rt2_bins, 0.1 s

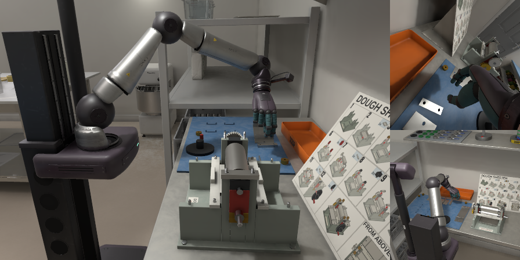R 611 116 87, 0 0 -100, 8 -100 0, 30, tips 14 24 125, 24 69 126, 6 69 125, -10 40 66, -21 39 59. Base. Camera 450 -843 439, -9 94 -34, 100 8 -2

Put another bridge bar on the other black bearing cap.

0 130 135 121 128 128 128 176 128 128 128 128 128 128 128 128 128 128 128 128 128 128 128 128 128 128
